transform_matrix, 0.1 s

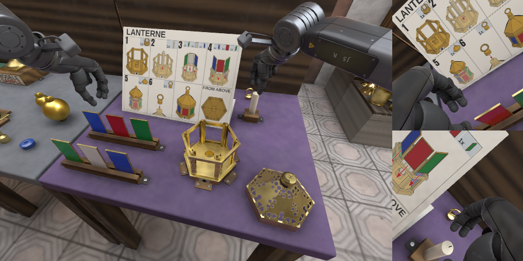R 727 -118 138, 0 0 -100, 99 13 0, 39, tips 14 19 124, 24 74 125, 6 74 125, -10 40 66, -21 39 60. L 571 326 177, 0 0 -100, -99 14 0, 19, tips 15 -29 125, 24 -64 126, 6 -64 125, -10 -40 66, -21 -39 60. Base. Head 6 32. Camera 190 12 451, 71 9 -70, 11 -99 -2
right matrix: -0.125 0.992 -0.002 0.727 0.992 0.125 -0.003 -0.118 -0.002 -0.002 -1.000 0.138; gripper: 0.039; thumb: 0.014 0.019 0.124; index: 0.024 0.074 0.125; middle: 0.006 0.074 0.125; ring: -0.010 0.040 0.066; little: -0.021 0.039 0.060
left matrix: -0.136 -0.991 -0.001 0.571 -0.991 0.136 0.000 0.326 0.001 0.001 -1.000 0.177; gripper: 0.019; thumb: 0.015 -0.029 0.125; index: 0.024 -0.064 0.126; middle: 0.006 -0.064 0.125; ring: -0.010 -0.040 0.066; little: -0.021 -0.039 0.060
base: 0.000 0.000 0.000
head: 0.113 0.560

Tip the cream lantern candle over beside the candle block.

right matrix: -0.125 0.992 -0.003 0.728 0.992 0.125 0.002 -0.119 0.002 -0.003 -1.000 0.116; gripper: 0.031; thumb: 0.015 0.024 0.124; index: 0.024 0.069 0.125; middle: 0.006 0.070 0.125; ring: -0.010 0.040 0.067
left matrix: -0.136 -0.991 -0.002 0.571 -0.991 0.136 0.000 0.326 0.000 0.002 -1.000 0.177; little: -0.021 -0.039 0.059
head: 0.114 0.562
